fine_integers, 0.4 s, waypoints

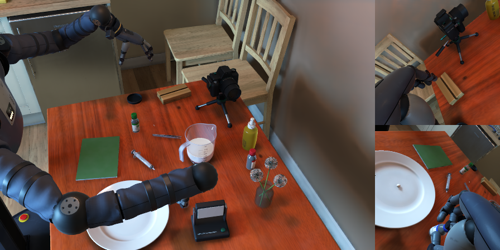R 560 -346 890, 0 0 -100, -34 94 0, 8, tips 17 31 106, 18 63 108, 6 43 74, -10 40 66, -21 39 59. L 555 259 1000, 0 0 -100, -100 0 0, 96, tips 15 12 123, 21 -106 124, 4 -106 125, -13 -107 122, -28 -104 102. Base. Camera 425 -977 1782, 19 71 -68, 96 -27 -1
56008,-34594,88997,5459,-30919,42,775,1731,3057,10648,1776,6336,10799,631,4328,7418,-1022,3998,6566,-2130,3936,5939,55458,25904,100035,22193,-22190,13,9600,1511,1201,12308,2108,-10567,12423,401,-10620,12530,-1250,-10690,12154,-2810,-10439,10220,0,0,0

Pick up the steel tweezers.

55802,-34918,89013,5449,-30950,21,751,1737,3003,10624,1771,6304,10794,629,4332,7432,-1029,3988,6562,-2097,3942,5946,55471,25562,100171,22213,-22208,1,9600,1511,1202,12308,2108,-10567,12423,401,-10620,12530,-1250,-10690,12154,-2810,-10439,10220,304,2,164
